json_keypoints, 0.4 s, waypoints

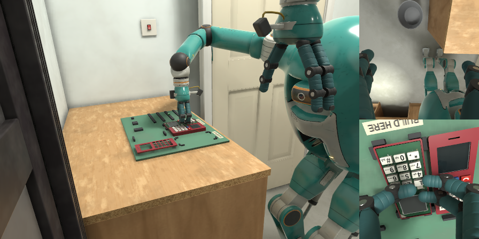R 463 -279 24, 1 6 -100, 9 99 6, 5, tips 0 -12 130, 12 12 132, -12 6 129. L 413 217 243, 0 0 -100, 0 -100 0, 126, tips 0 75 145, 12 -74 147, -12 -74 147. Base. Camera 735 570 354, -27 -90 -33, -95 31 -5
{"right": {"points": [462.5, -286.5, 144.0, 462.2, -291.5, 23.5, 464.3, -267.1, 24.9], "thumb": [0.0, -12.5, 129.5], "index": [11.5, 12.2, 132.0], "middle": [-11.5, 6.0, 129.1]}, "left": {"points": [413.4, 217.0, 362.6, 413.5, 143.8, 242.7, 413.4, 289.9, 242.4], "thumb": [0.0, 75.1, 145.4], "index": [11.5, -74.1, 146.5], "middle": [-11.5, -74.1, 146.5]}, "base": [0.0, 0.0, 0.000]}

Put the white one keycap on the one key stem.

{"right": {"points": [462.5, -286.6, 143.5, 462.0, -293.6, 22.9, 464.5, -264.9, 24.6], "thumb": [0.0, -15.5, 129.6], "index": [11.5, 15.2, 132.0], "middle": [-11.5, 9.0, 129.1]}, "left": {"points": [413.6, 217.0, 362.5, 413.6, 143.8, 242.6, 413.6, 289.9, 242.4]}}
